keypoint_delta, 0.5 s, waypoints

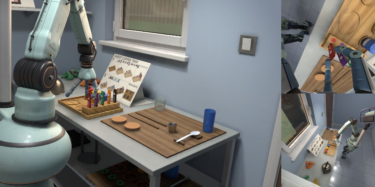R -260 433 1426, 0 100 3, 74 -2 67, 98, tips 0 -115 125, 24 14 147, -24 14 147. Base. Camera 560, 1 28 96, 100 -5 0

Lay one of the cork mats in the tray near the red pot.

R539438478494499516509500482t500559522i524515500m476514500
